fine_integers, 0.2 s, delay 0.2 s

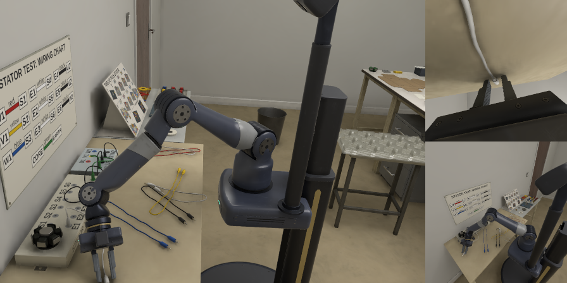R 491 442 16, -27 65 -71, -92 -39 0, 26. Base. Camera 274 1225 794, -4 -91 -42, -100 2 7
49147,44244,1584,-21374,14233,8832,2621,0,0,0

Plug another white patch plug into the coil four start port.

49073,44294,1185,-21365,14232,8817,22,5,7,-2
